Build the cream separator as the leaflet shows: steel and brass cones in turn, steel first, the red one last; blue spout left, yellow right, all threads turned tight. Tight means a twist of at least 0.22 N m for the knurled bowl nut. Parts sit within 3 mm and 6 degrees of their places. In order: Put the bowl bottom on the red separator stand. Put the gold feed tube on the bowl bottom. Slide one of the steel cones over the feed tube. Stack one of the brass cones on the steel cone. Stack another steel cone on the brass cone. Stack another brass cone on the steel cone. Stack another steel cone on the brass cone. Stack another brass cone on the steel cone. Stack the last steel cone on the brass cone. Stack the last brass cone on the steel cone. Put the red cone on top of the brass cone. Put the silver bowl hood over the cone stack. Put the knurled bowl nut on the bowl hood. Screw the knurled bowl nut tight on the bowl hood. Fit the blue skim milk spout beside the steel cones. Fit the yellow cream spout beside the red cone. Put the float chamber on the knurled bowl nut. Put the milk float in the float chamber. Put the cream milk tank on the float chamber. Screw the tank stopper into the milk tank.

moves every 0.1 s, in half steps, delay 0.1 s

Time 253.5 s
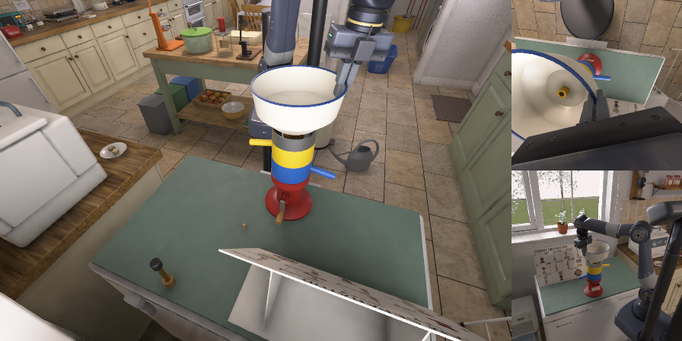C544 R542565372487599500599513504003e520505452

hold
hold
hold
R494498501
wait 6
R498502502
R498508502
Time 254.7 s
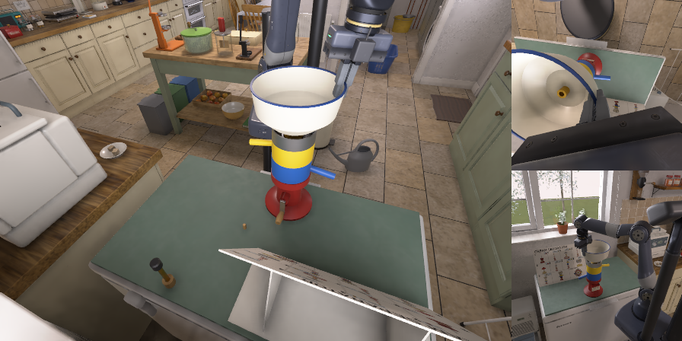C544 R541565372487599500599513504003e520505452

R496512503
R496512503
hold
hold
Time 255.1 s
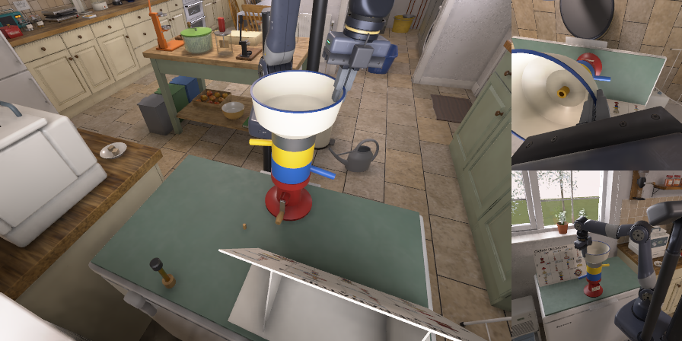C544 R541568372487599499599513504003e520505451

hold
R498500500500500500519
hold
hold
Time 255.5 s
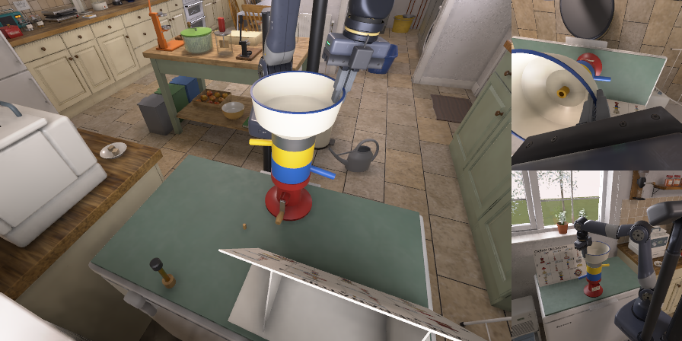C544 R541568372488599499599512504007e520505451

hold
hold
hold
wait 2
R498478502
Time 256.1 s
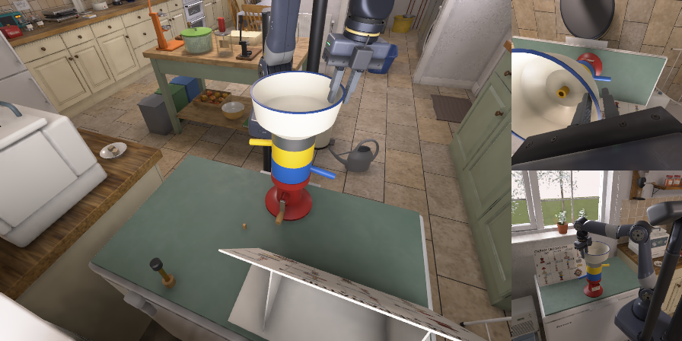C544 R541569372487599500599513504022e520505451

R496456503
R494442499498502498500
R489438494498504498500
R466444481496506499500
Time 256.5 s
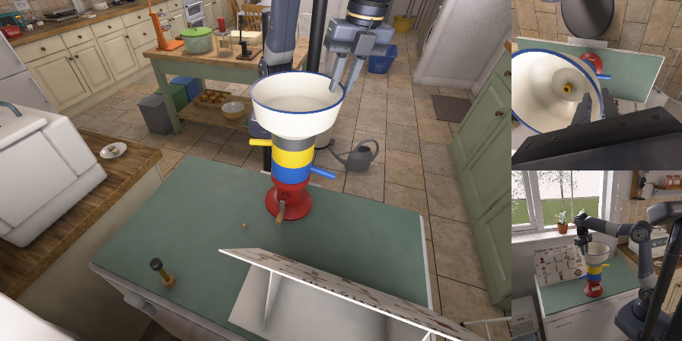C544 R541562372487599499599513504022e520505452

R439454466496510499503
R419466455494512499500
R412478448492514499500
R408486447492514499500
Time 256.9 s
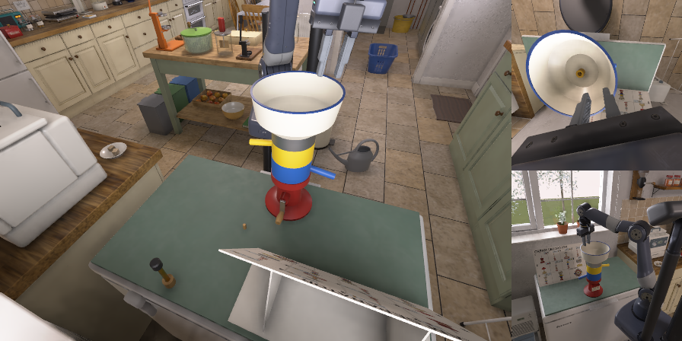C544 R530550365489599496599511496025e517506448

R408494447492514499504
R408504447490516500500
R410516448490518500500
R412530450490518500500
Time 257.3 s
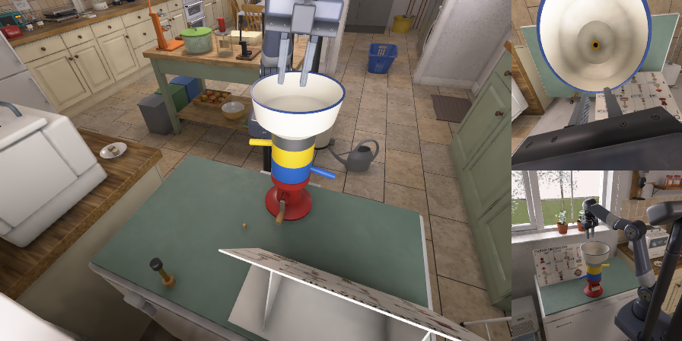C544 R512549354489599492598510486029e512509439

R417544453488518500500
R420554457488518500500
R426560460490516502504
R432568461490514502500
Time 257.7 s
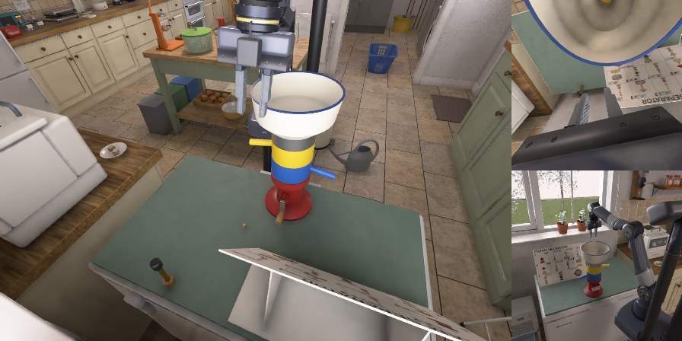C544 R494557342488598486596507471029e506513432

R432572461490516502500
R433570463490516502500
R433574465490516502503
R435572464490516502500
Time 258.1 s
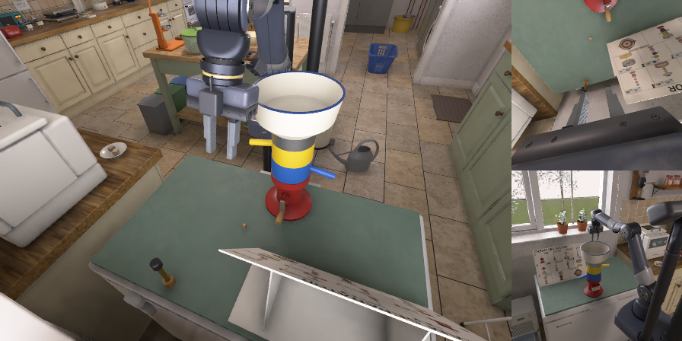C544 R476574331485597481591505458033e500518425

R435572464490516504500
R435572464490516504500
R437570464490516504503
R435570464490514504500
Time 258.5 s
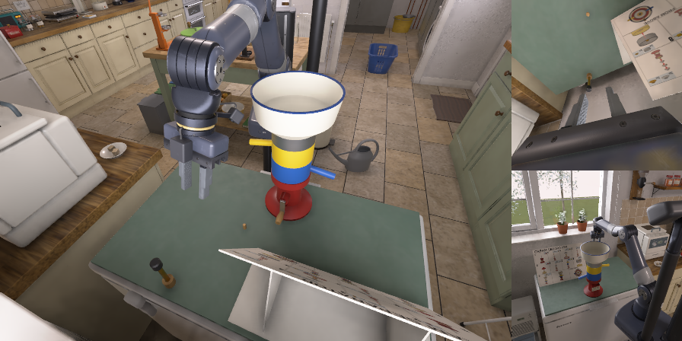C544 R462590322481595476585503447036e494526418

R435572464492514503500
R433572465492514503500
R435572464492514503500
R437568466492512503500
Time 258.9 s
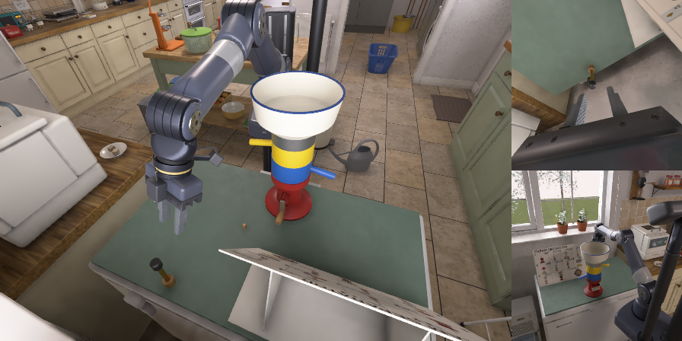C544 R448607313476593473578502438039e487538408

R442564469492510503503
R458548477494506503500
R471532485496504503500
R487512494
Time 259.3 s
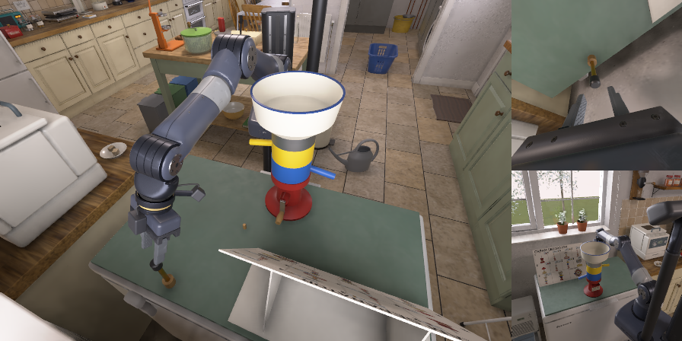C544 R437620307473592471573500432042e481553401

R496502501498502500500
hold
R500498502500500500500
hold
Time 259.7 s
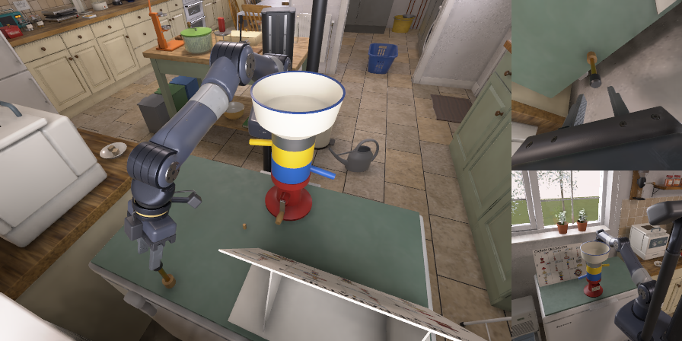C544 R434623305472591470572500431042e480556401

R502498502
hold
hold
hold
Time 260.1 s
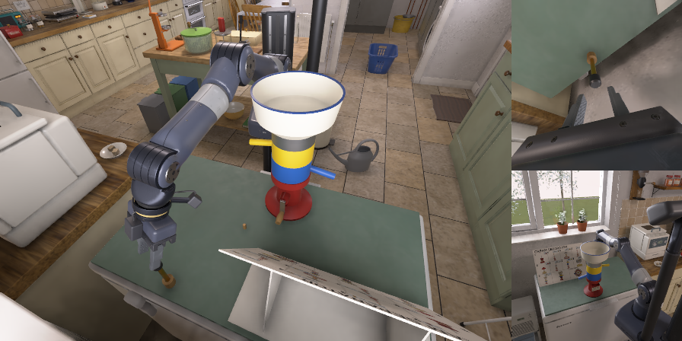C544 R434623305472591471572500431042e480556400

hold
hold
R502498502
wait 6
R500514502500500500497
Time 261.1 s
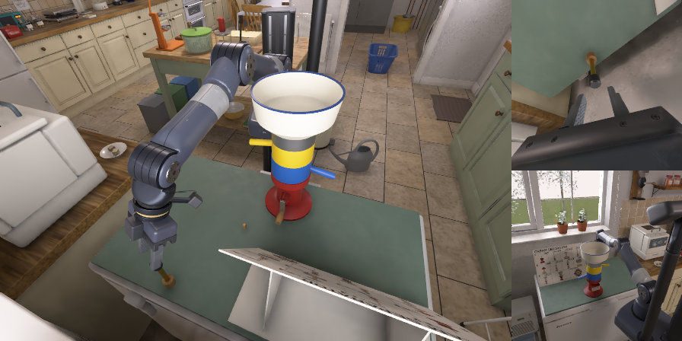C544 R434622305472591471572500431042e480556400

R500530500500500500493
R502538500
R502536502
R501530504
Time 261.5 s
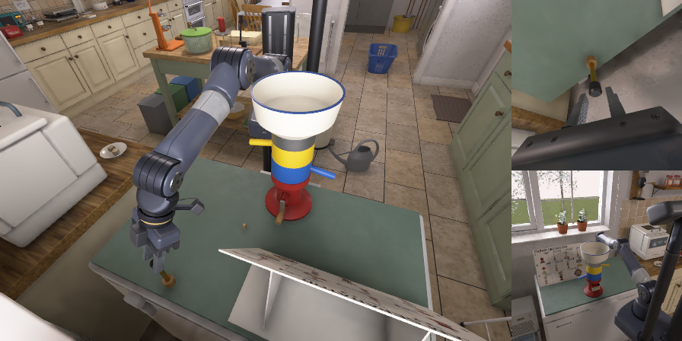C544 R434629304472591471572500431035e480558400

R501522504
R500510502
R500502502500500500497
R500498502500500500497
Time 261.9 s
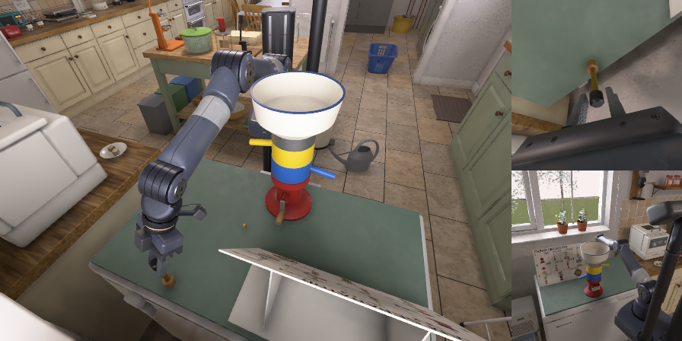C544 R434633305472591471572500431035e479560399

R500498502500500500466
hold
hold
hold
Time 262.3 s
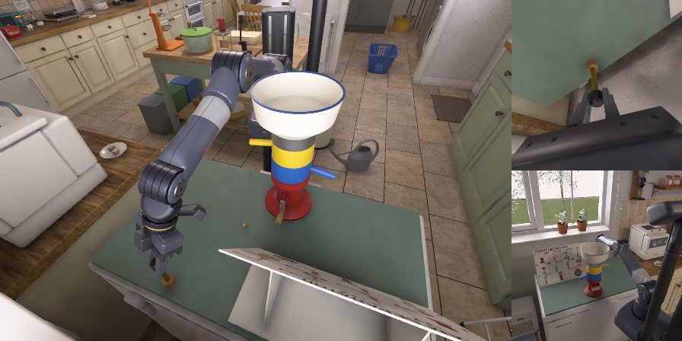C544 R434633305472591471572500431023e479560399

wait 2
R500478502
R500456502
R505428505498496500500
R512412510500494500500
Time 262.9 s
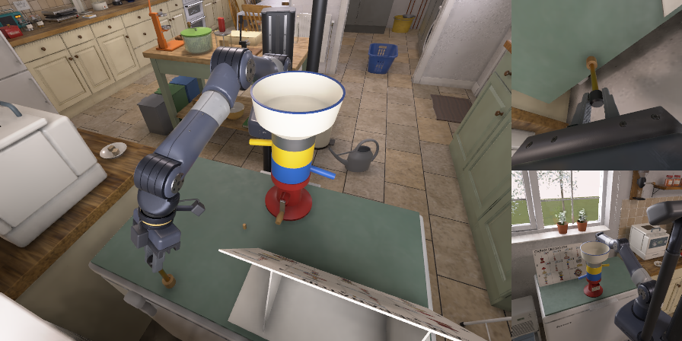C544 R435627305472591471572500431022e480558399

R521402519500494500500
R531404525500492500500
R538404532500492500500
R542408533500494500500
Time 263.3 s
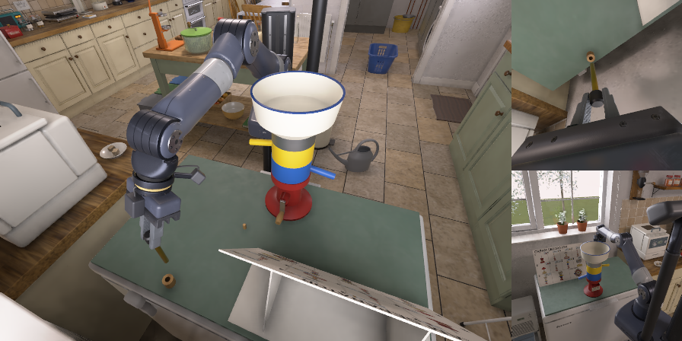C544 R439609308473591469576500435022e483545405

R546412535500494500500
R549414536502492500500
R549412538502492498500
R547416539500492498500
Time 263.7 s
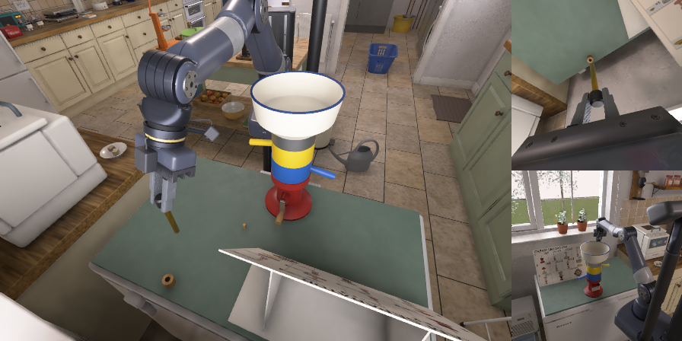C544 R450587317475591468580500440022e489530415

R547416539500490500500
R549414540500490500500
R547414539500490500500
R547414539500490500500
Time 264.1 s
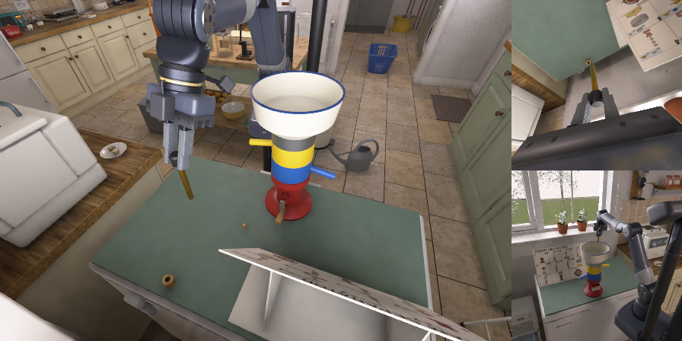C544 R459571324478591466583500445022e495519426

R549414538500490500500
R547416539500490500500
R549414540500490500500
R551418540500492500500
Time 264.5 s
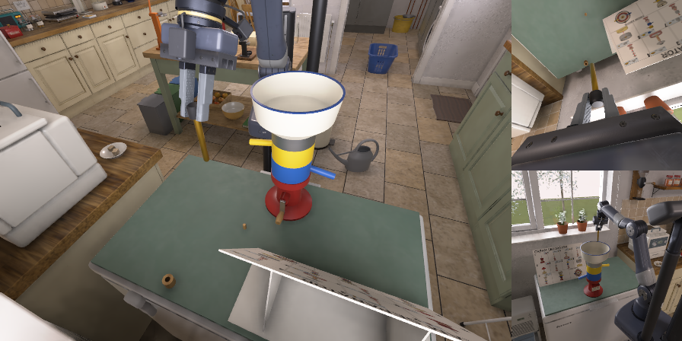C544 R471550334480591464588500452022e500512435

R556424543500492500500
R561430549500490500500
R566440554500490500500
R571450559500490498500
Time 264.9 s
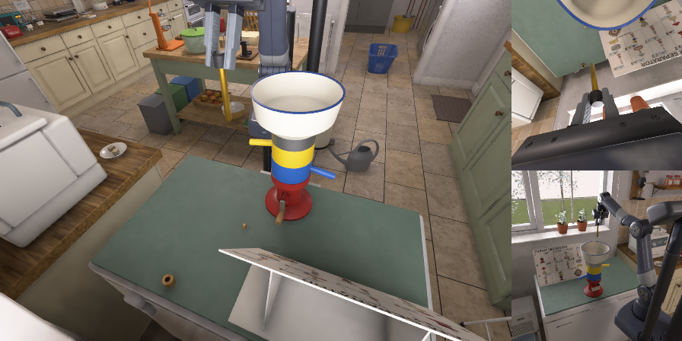C544 R484534344483591463591500459022e505507444

R575466562502490498500
R580478564502490500500
R582490563500492500500
R580498564500492500500
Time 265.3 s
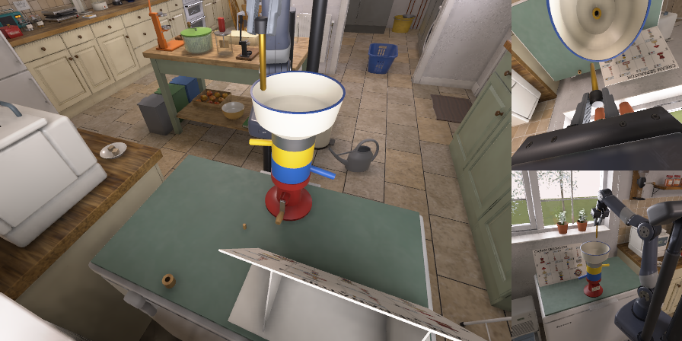C544 R501528358486591462594500465022e509503457

R573510559500492500500
R563522550500492498500
R538538532
R515552516502496500500
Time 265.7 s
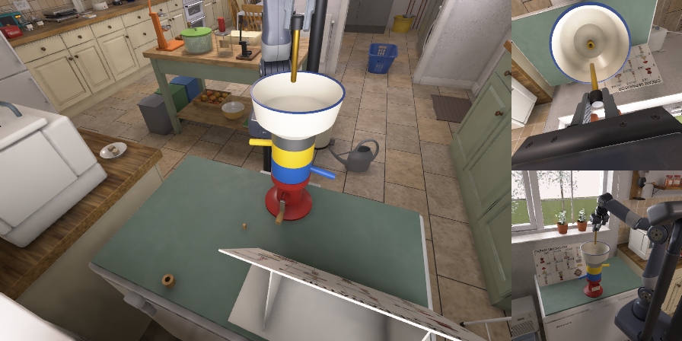C544 R516531370488591460596500471022e511500472

R503566506502498500500
R500574502
R498562502
R498544502
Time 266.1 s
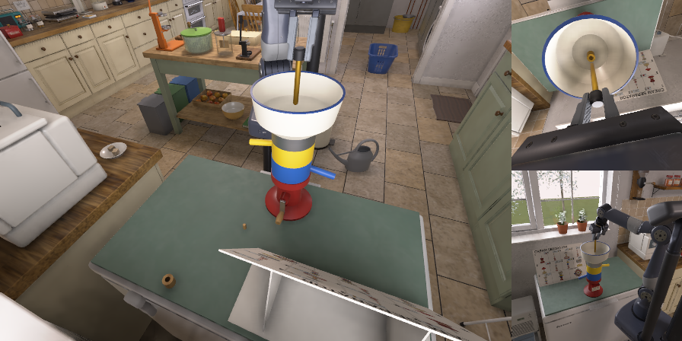C544 R517546371488591461596500471022e511500476

R498522500
hold
hold
R498498502
hold
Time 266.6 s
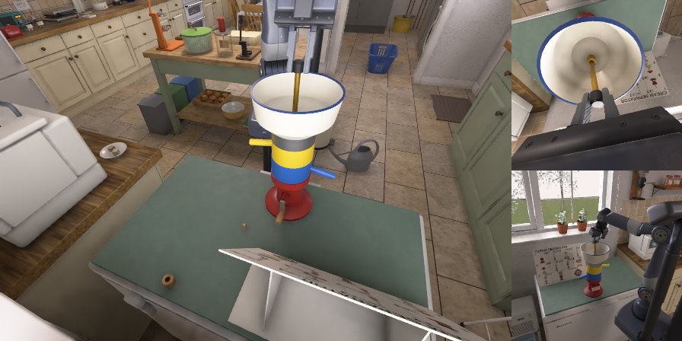C544 R517551371488591461596500471022e511500476

hold
R498500500
R496500501
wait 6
R500506500
R502514500
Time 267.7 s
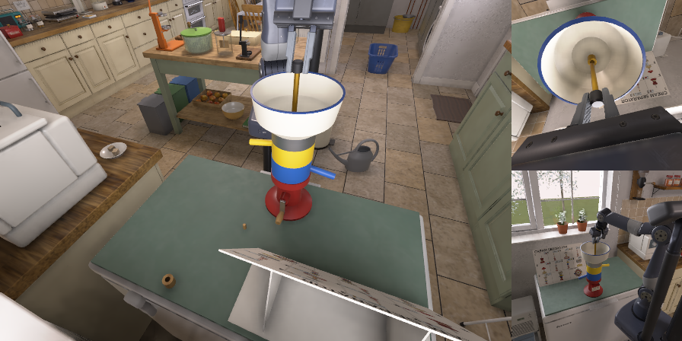C544 R517551371488591461596500471022e511500476

R502518500
R500518502
R498518502
R498522502
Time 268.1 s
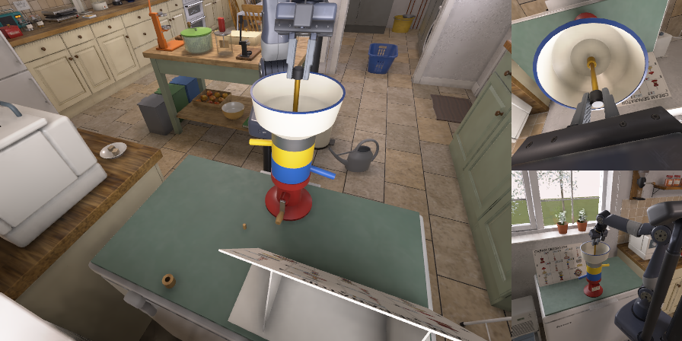C544 R517554370488591461596500471023e511500476

R498526500
R500524500
R500516500
hold
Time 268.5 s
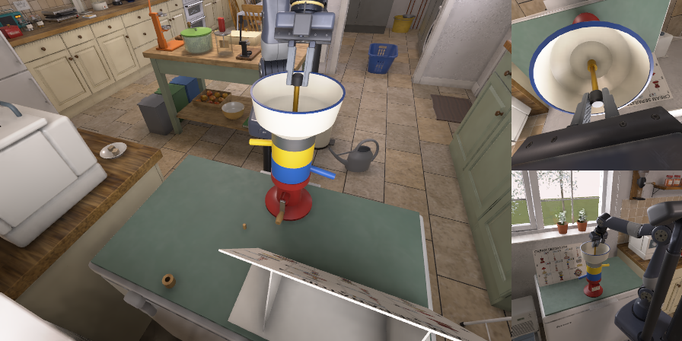C544 R517558371488591461596500471022e511500476

R498506500
hold
hold
R498510500
R498512500
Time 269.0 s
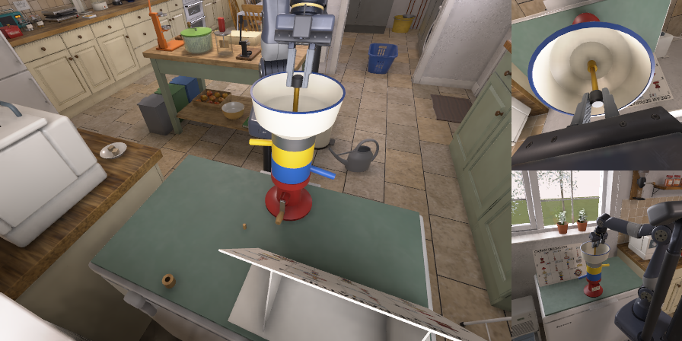C544 R517558371488591461596500471022e511500476

hold
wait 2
R500506500
R500500500
hold
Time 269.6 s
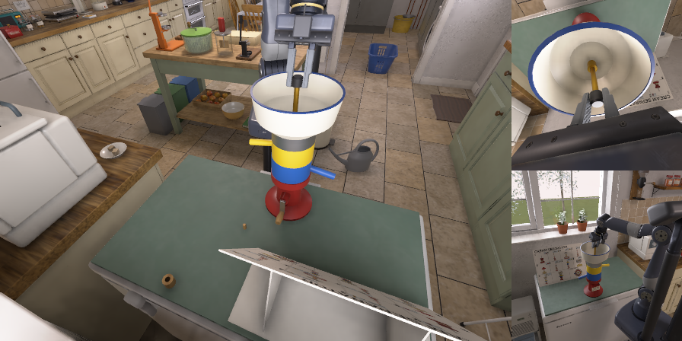C544 R517558371488591461596500471022e511500477

R498500500500500500519
hold
hold
hold
